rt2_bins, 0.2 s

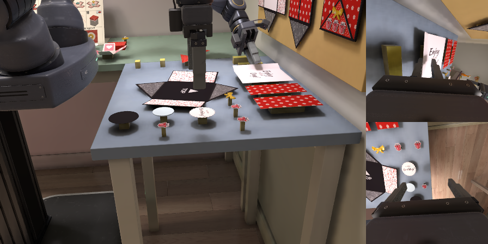R 450 -343 141, 0 0 -100, 0 -100 0, 110. L 671 48 44, 18 -75 -63, 0 -64 77, 22. Camera 399 -920 313, 3 90 -43, 100 -6 -4

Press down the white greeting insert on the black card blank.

0 128 128 128 128 128 128 0 128 128 128 128 128 128 255
